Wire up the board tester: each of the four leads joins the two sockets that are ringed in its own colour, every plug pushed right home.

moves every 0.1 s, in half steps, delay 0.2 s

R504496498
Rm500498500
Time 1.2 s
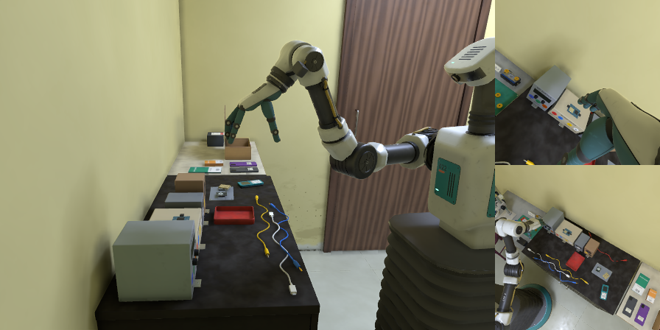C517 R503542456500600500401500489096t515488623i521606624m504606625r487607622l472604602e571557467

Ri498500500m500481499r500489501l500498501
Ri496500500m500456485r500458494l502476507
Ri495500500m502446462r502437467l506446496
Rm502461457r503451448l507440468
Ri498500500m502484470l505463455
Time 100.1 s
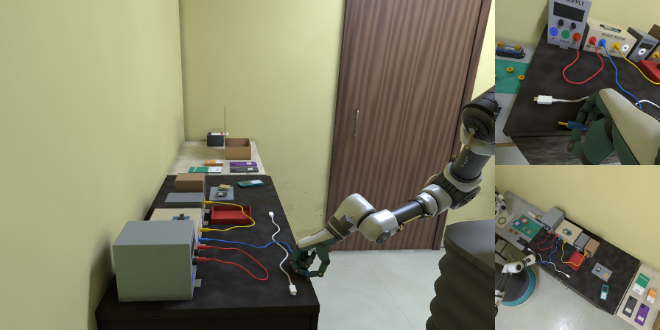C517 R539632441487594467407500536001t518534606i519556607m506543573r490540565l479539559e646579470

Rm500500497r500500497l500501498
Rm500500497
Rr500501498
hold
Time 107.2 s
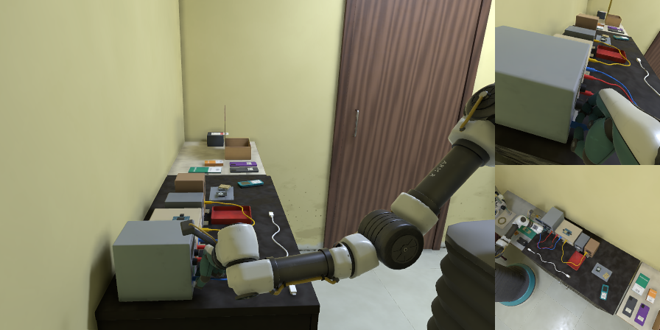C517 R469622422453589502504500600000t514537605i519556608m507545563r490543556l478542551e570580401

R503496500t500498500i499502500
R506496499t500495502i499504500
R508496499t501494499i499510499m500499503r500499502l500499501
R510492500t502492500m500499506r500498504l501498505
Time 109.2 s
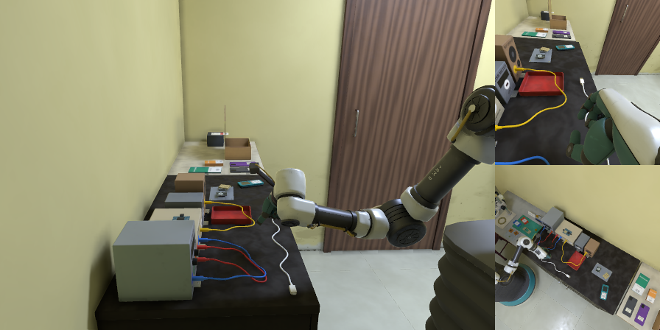C517 R510608476455588518538500593010t517529606i518565608m507544574r490540566l479539559e598593444

R563496606501524498500
R559496598500524500500
R549496581500524500500
R540496564500522500500
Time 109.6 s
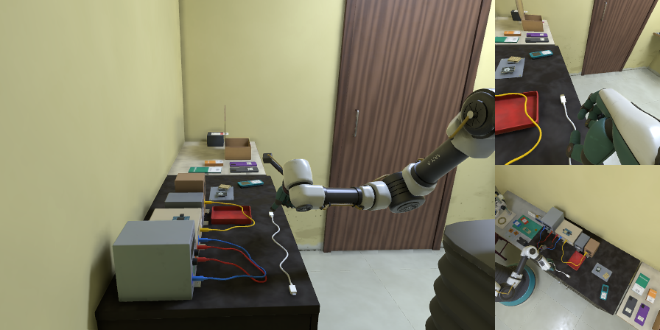C517 R524608498459588525552500585010t517529606i518565608m507544574r490540566l479539559e609582469

R525498543500518500500
R515498526500512500500
R507498510501508498500
hold
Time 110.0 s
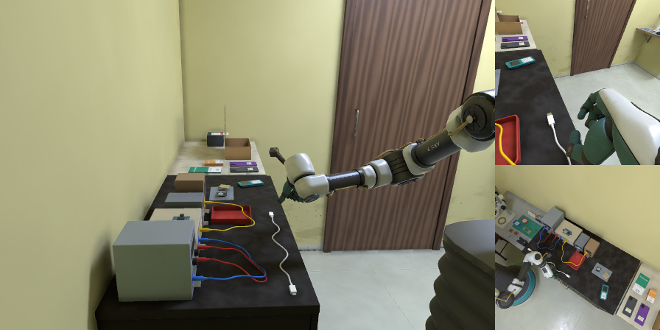C517 R532608513462587531564500577010t517529606i518565608m507544574r490540566l479539559e613568483

hold
hold
hold
hold
hold
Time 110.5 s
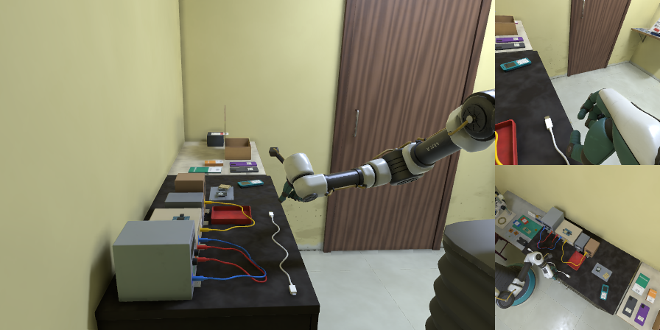C517 R533608514464588533567500574010t517529606i518565608m507544574r490540566l479539559e613567483

R498498496
hold
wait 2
B502496500
B507485499
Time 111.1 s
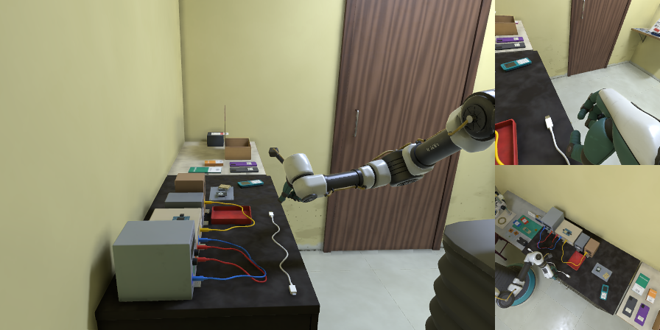C517 R533609514464587533567499575010t517529606i518565608m507544574r490540566l479539559e613568483

B513472497
B516466496
R491506508 B514471497
B508484499
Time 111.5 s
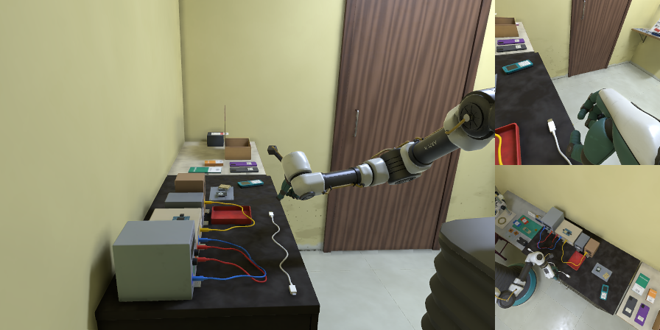C517 R531607518464587533567499574010t517529606i518565608m507544574r490540566l479539559e610568488

hold
hold
hold
hold
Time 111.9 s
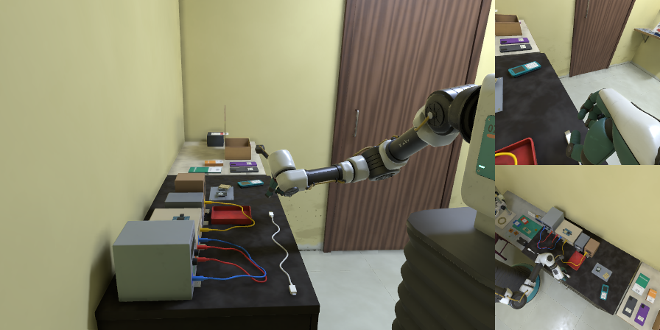C517 R524610529465588532567500574010t517529606i518565608m507544574r490540566l479539559e605568495

hold
hold
hold
hold
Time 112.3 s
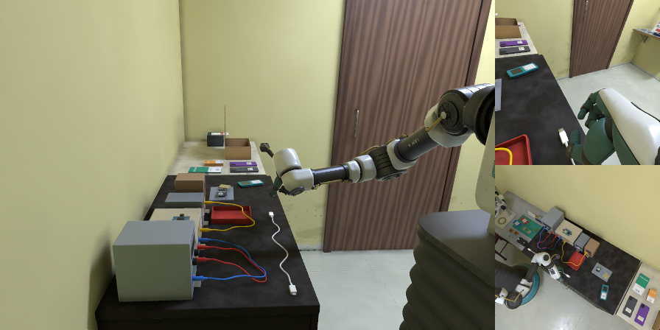C517 R526608526464587533567500574010t517529606i518565608m507544574r490540566l479539559e606568495

hold
hold
R500504497500508500500t499495500i499505500
R500516497500516500500t500493501i499506500
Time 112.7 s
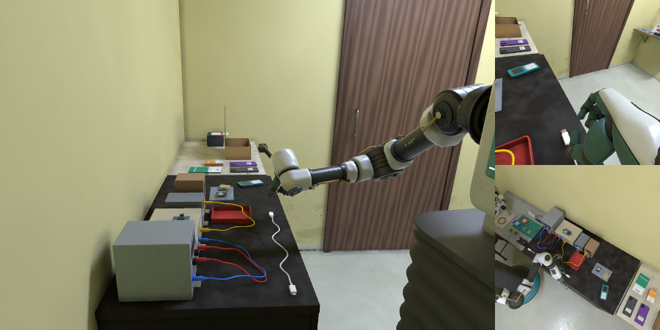C517 R525609527464587533567500574010t517529606i518565608m507544574r490540566l479539559e605568495

R498532493500526500500
R497544490500532500500t500498500
R496550492500530500500
R495548496502524501500
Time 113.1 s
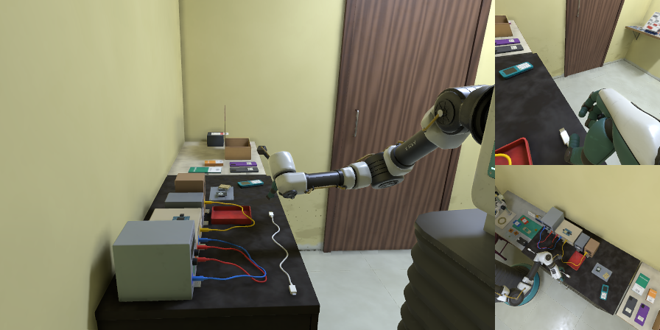C517 R526612527468588536574500567019t517523607i517570608m507544574r490540566l479539559e602574489

R496538499502514501500
R498526499
R500510500500502500500
hold
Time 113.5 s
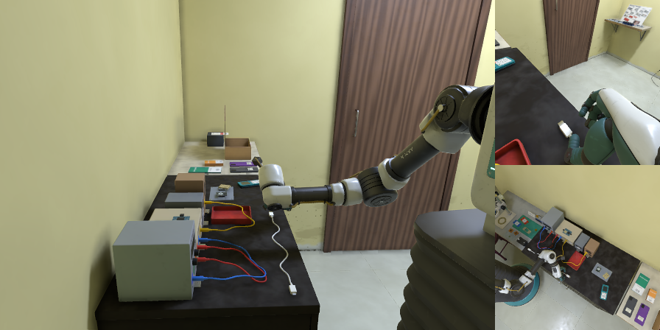C517 R525621526474587541584500555019t517523606i517571608m507544574r490540566l479539559e594582478

R501496498
hold
hold
hold
hold
